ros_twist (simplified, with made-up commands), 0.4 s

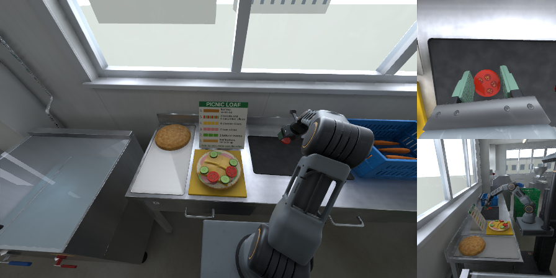R 593 -236 99, 41 5 -91, 17 -99 2, 52. Base. Camera 21 170 648, 70 3 -72, 4 -100 0

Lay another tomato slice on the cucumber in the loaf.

twist: {linear: {x: -0.087, y: 0.268, z: -0.001}, angular: {x: 0.00, y: 0.01, z: 0.46}}
gripper: {position: 0.051}
cmd_vel: {linear: {x: 0.000, y: 0.000}, angular: {z: 0.000}}
